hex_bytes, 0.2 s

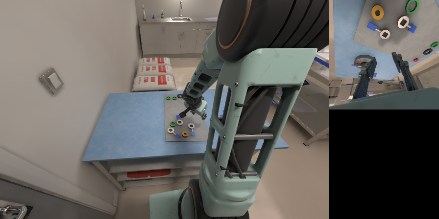R 203 536 495, 34 86 38, -74 0 67, 54. Base. Camera 681, 0 71 71, 100 0 0

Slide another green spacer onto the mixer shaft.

99C9A081985A7AE8719AF800800800
